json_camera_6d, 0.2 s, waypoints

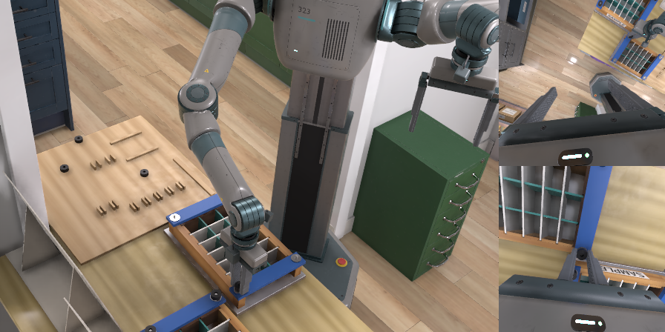R -25 308 1750, -7 76 65, 65 53 -55, 25. L 426 -74 1474, -7 76 65, -96 -24 17, 128. Base. Camera 2320, 7 -76 -65
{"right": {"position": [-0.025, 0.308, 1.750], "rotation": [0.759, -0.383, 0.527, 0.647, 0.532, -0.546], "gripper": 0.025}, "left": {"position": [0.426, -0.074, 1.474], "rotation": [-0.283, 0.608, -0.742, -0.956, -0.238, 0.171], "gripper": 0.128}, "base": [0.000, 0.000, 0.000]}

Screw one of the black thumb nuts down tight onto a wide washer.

{"right": {"position": [-0.025, 0.308, 1.751], "rotation": [0.993, -0.011, 0.116, 0.095, 0.655, -0.750], "gripper": 0.018}, "left": {"position": [0.426, -0.074, 1.474], "rotation": [-0.284, 0.609, -0.741, -0.956, -0.237, 0.171], "gripper": 0.128}, "base": [0.000, 0.000, 0.000]}
